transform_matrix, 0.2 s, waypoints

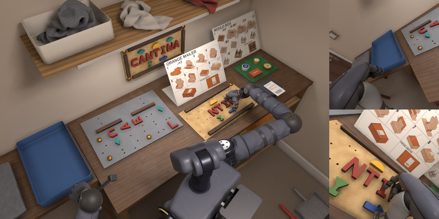R 276 -659 44, -8 1 -100, 98 -21 -8, 39, tips 15 10 124, 15 86 126, 7 43 74, -10 41 66, -21 39 59. L 358 303 252, 0 0 -100, -100 0 0, 96, tips 15 12 123, 21 -106 124, 4 -106 125, -13 -107 122, -28 -104 102. Base. Camera -139 368 1246, 45 -46 -76, -74 -67 -3
right matrix: 0.206 0.976 -0.075 0.276 0.978 -0.206 0.007 -0.659 -0.008 -0.075 -0.997 0.044; gripper: 0.039; thumb: 0.015 0.010 0.124; index: 0.015 0.086 0.126; middle: 0.007 0.043 0.074; ring: -0.010 0.041 0.066; little: -0.021 0.039 0.059
left matrix: -0.003 -1.000 -0.001 0.358 -1.000 0.003 -0.005 0.303 0.005 0.001 -1.000 0.252; gripper: 0.096; thumb: 0.015 0.012 0.123; index: 0.021 -0.106 0.124; middle: 0.004 -0.106 0.125; ring: -0.013 -0.107 0.122; little: -0.028 -0.104 0.102
base: 0.000 0.000 0.000

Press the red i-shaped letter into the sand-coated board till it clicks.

right matrix: 0.204 0.972 -0.121 0.276 0.979 -0.203 0.020 -0.659 -0.005 -0.123 -0.992 0.049; gripper: 0.036; thumb: 0.015 0.013 0.124; index: 0.016 0.084 0.126; middle: 0.007 0.044 0.073; ring: -0.010 0.041 0.065; little: -0.022 0.039 0.059
left matrix: 0.000 -1.000 0.000 0.361 -1.000 0.000 -0.001 0.300 0.001 0.000 -1.000 0.252
